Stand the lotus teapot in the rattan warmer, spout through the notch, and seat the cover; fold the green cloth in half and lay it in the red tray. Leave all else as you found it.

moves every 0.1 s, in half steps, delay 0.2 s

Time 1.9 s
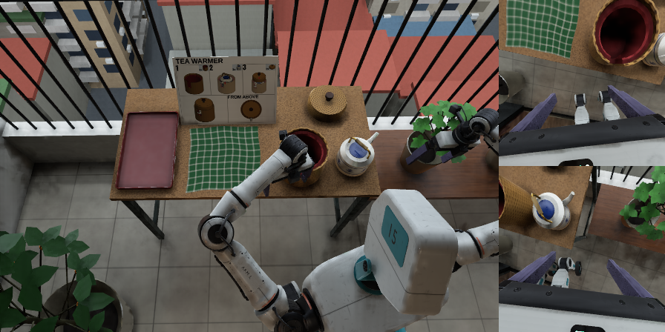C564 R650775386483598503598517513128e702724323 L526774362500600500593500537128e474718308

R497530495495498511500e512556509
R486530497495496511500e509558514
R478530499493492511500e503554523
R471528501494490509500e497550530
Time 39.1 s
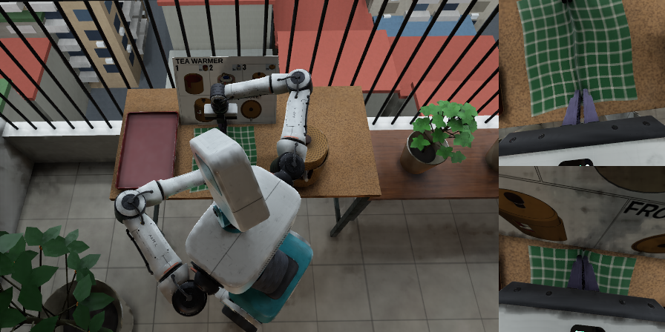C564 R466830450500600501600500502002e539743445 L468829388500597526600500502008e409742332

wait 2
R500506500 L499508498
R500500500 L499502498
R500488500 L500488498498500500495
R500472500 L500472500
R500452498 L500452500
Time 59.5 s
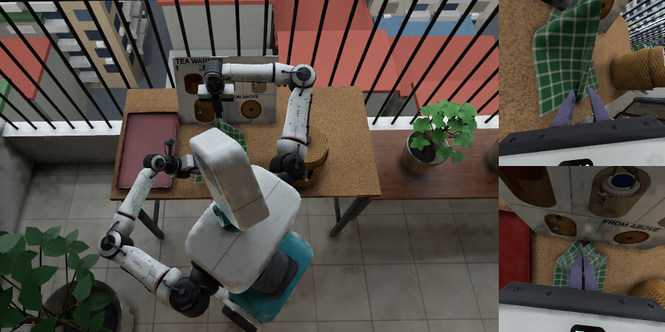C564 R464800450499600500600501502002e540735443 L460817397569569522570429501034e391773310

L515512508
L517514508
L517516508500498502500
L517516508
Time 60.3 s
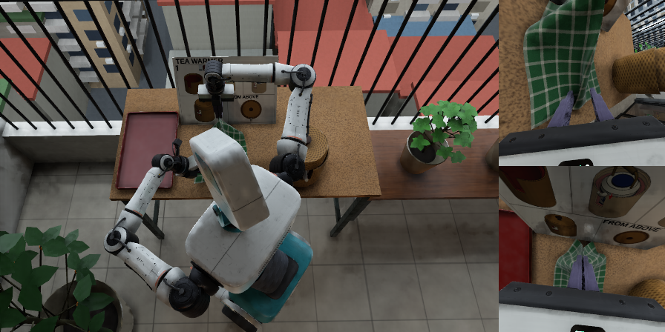C564 R464800450499600500600501502002e540735443 L466822399569569522571429501041e395775314

hold
L500500500500500500460
hold
hold
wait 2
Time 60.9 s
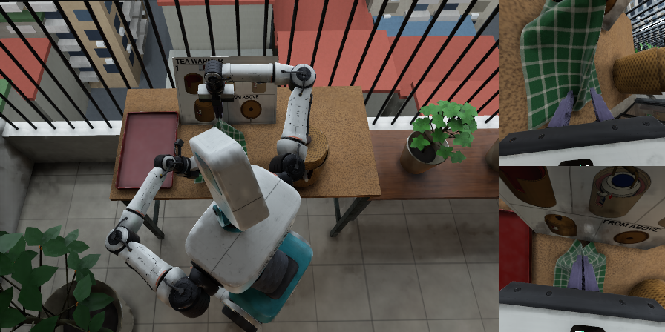C564 R464800450499600500600501502002e540735443 L467823400569569522571429501041e395776314

hold
hold
hold
hold
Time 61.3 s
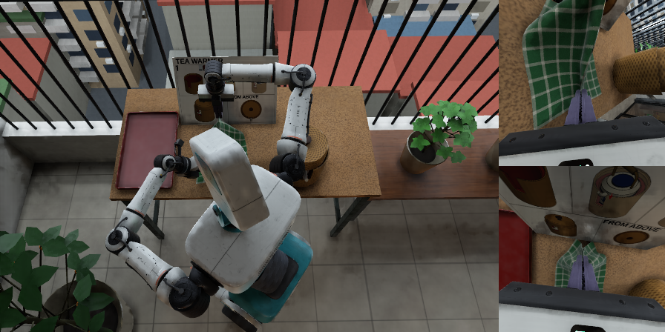C564 R464800450499600500600501502002e540735443 L467823400569569522571429501002e395776314

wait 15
L500496500500500502500
L500492498501500506500
R500498500 L501486496501500513500
L499480496500498516500
R500496500 L498472491501498523500
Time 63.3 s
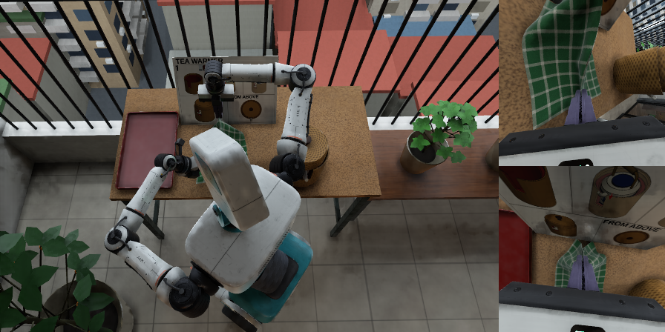C564 R464800450499600500600501502002e540735443 L467822399566572522573432501002e395774314

R500496500 L498464489500500527500
R500494500 L498458489499500531500e503418521
R500492500 L498456489500500535500
R500490500 L499454487502500535500
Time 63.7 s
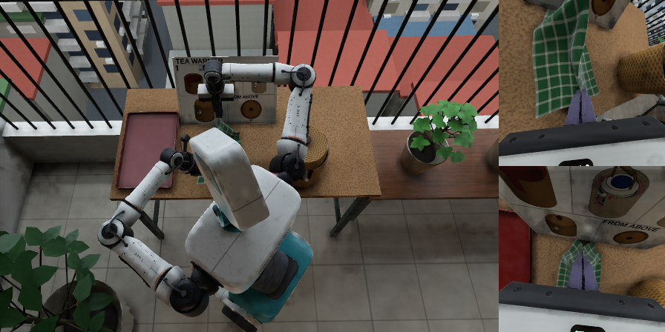C564 R464799450499600500600501502002e540735443 L467815398552582523584446502002e393763316

R500490500500500498500 L499454487500500535500
R500488500 L496456489500500535500
R498484500 L494456488500498535500
R488482499500500502500 L486456491500498535500
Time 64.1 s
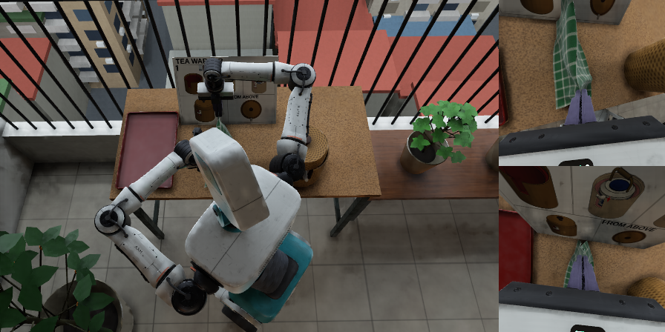C564 R464798450499600500600501502002e539734443 L466806395531592524595468502002e397744322

R475482500499500506500 L475460492501500533500
R460482503500500510500 L460464497499500531500
R445482506501500513500 L447468500499500529500
R428480508500500516500 L430472500499500529500
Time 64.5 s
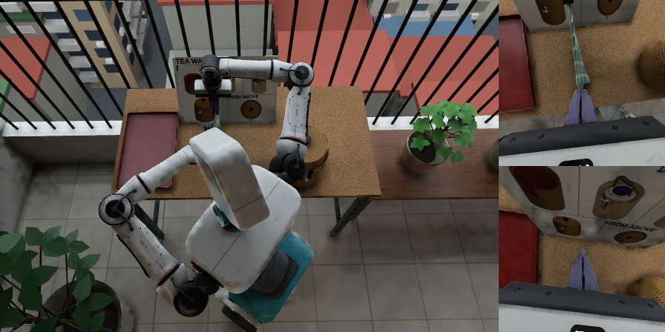C564 R460793450497600499600503502002e537733443 L462796393503597525600496503002e405729325

R416480509499500520500 L415476503498500526500
R407480511501500523500 L406478507498500524500
R400480514502500525500e455490498 L402480508498500524500
R398482513502500525500e456490496 L400484507498500524500
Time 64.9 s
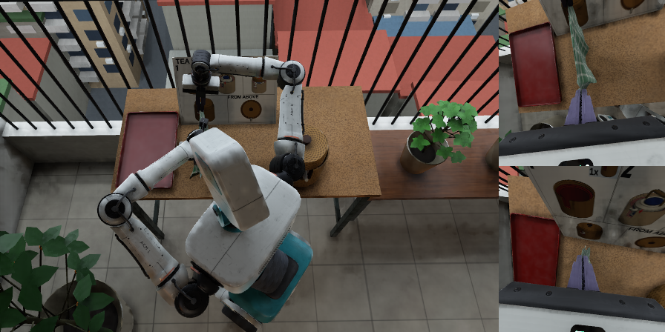C564 R444789451484599498599516503002e530731443 L446790394483596524599517502002e406722323

R401486512501500523500 L400486505499500522500
R403490512501502523500 L402490506499498520500
R405494513501502523500 L404494506499500520500
R407498513501500521500 L404498506499500520500
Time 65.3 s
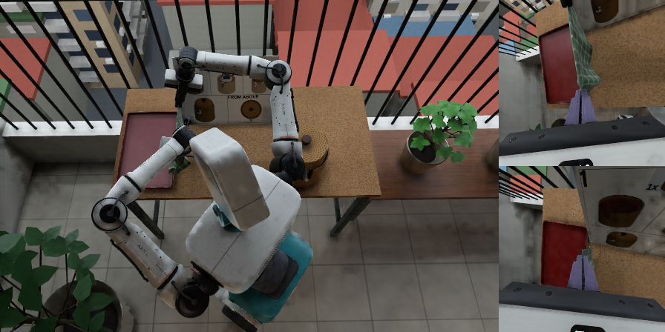C564 R422785453468595498595532503002e519729443 L424786396467591524594533502002e404719319

R407502511502500519500 L406502507500500518500
R407504511502502519500 L406506505500500516500
R409506512502502519500 L408506505500500516500
R409504512502502519500 L408506507498500518500
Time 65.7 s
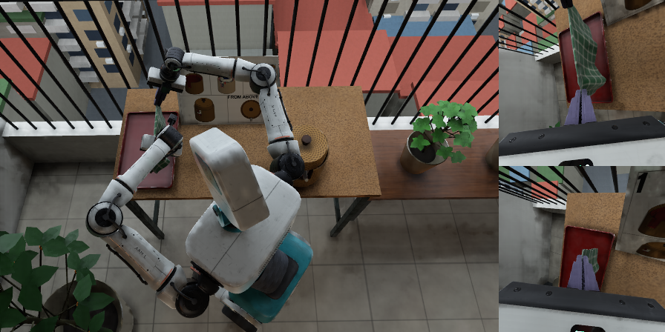C564 R404785454456590497590544503002e506732441 L406785397456587523589545502002e401719315

R410504514502502519500 L408506507498500518500
R415504513502500519500 L415506505500500516500
R424504509502500517500 L423506503501500515500
R439502508501502513500 L436504501499500512500
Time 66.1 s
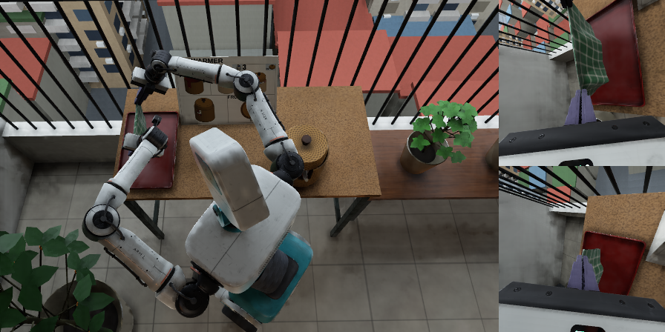C564 R381786456444583497583556502002e493736437 L384786399444580523582557502002e399721314

R453502509502502511500 L450504503500500510500
R468502507 L465504502
R478500505501502504500 L478504499499500504500
L488502497
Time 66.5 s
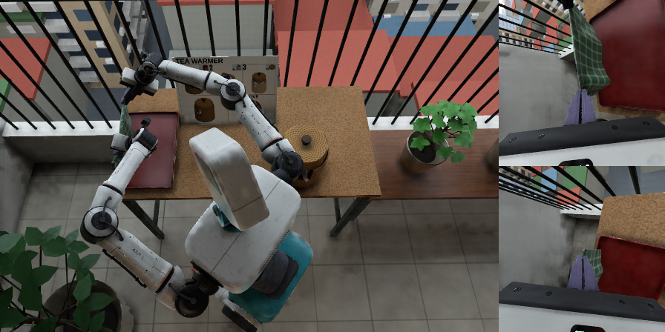C564 R369787457437578497577563503002e482741432 L371787400437574523577564502002e397723313

hold
hold
hold
hold
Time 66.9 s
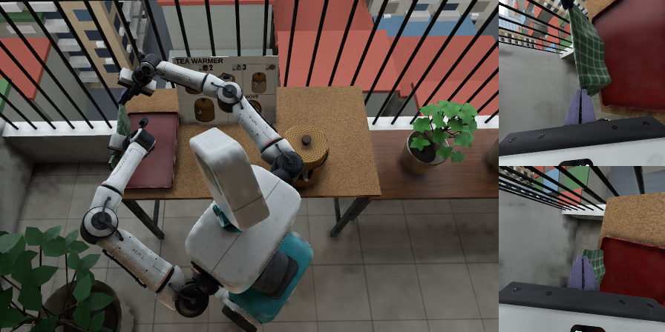C564 R367787457436577498577564502002e479742430 L369787400436574523576565502002e397723313

hold
hold
hold
hold
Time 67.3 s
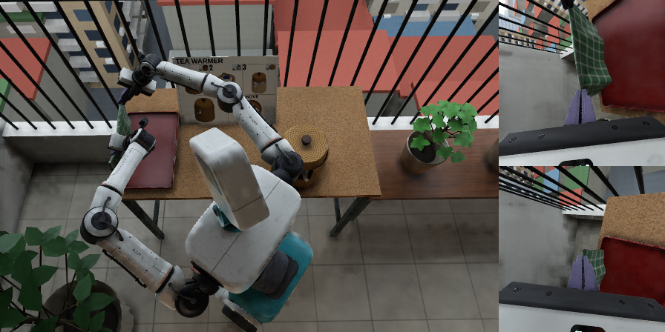C564 R367787457436577498577564502002e479742430 L369787400436574523576565502002e397723313

hold
hold
hold
hold
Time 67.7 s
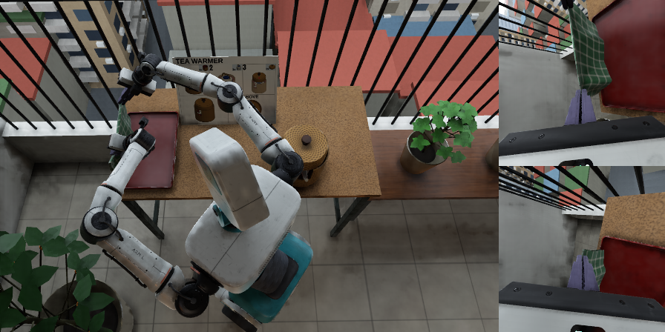C564 R367787457436577498577564502002e479742430 L369787400436574523576565502002e397723313

hold
hold
R501500504
hold
hold
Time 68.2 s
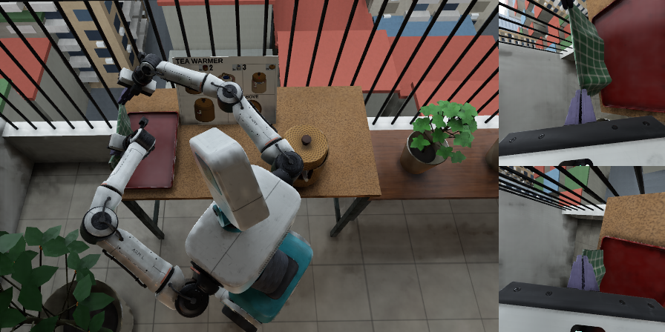C564 R367787457436577498577564502002e479742430 L369787400436574523576565502002e397723313

hold
hold
hold
hold
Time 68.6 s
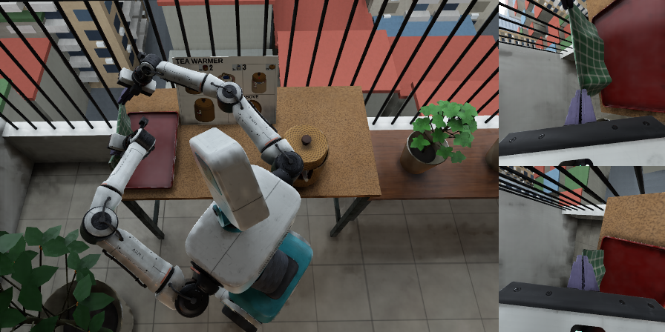C564 R366787457436577497577564502002e479742430 L369787400436574523576565502002e397723313

hold
hold
hold
hold
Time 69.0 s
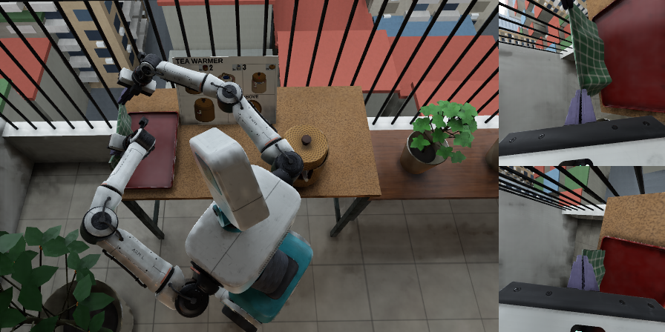C564 R366787457436577497577564502002e479742430 L369787400436574523576565502002e397723313

hold
hold
hold
hold
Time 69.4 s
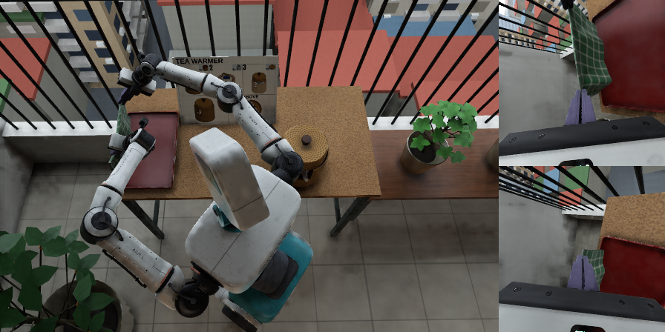C564 R366787457436577497577564502002e479742430 L369787400436574523576565502002e397723313

hold
hold
hold
hold
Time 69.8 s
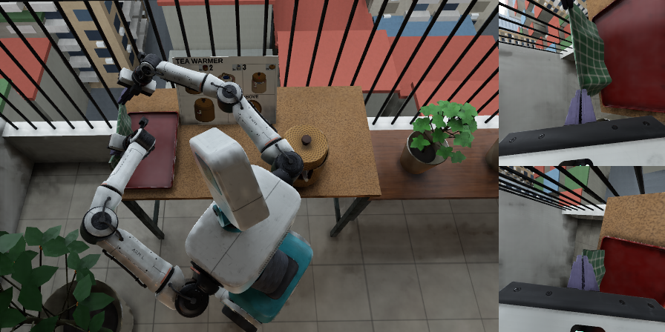C564 R366787457436577497577564502002e479742430 L369787400436574523576565502002e397723313

hold
hold
hold
hold
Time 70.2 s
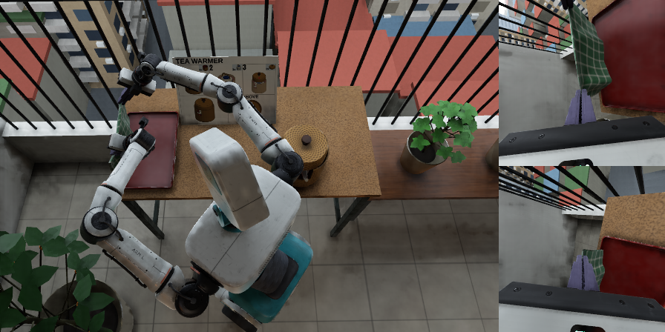C564 R366787457436577497577564502002e479742430 L369787400436574523576565502002e397723313

hold
hold
hold
hold
